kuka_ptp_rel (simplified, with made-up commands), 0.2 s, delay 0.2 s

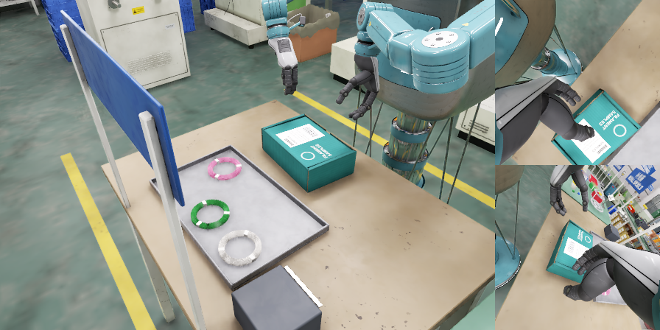R joints 52 60 -58 126 77 -65 -13, 369 -179 156, -3 -8 -100, 34 94 -9, 36, tips 15 21 125, 21 72 126, 4 72 125. L joints 81 10 -96 126 65 -101 -69, 324 33 164, 76 1 -65, 65 -11 75, 60, tips 15 -9 125, 21 -84 126, 4 -84 126. Torso joints 363. Base. Camera 957 669 657, -36 -71 -61, -87 50 -6

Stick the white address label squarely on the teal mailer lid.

END
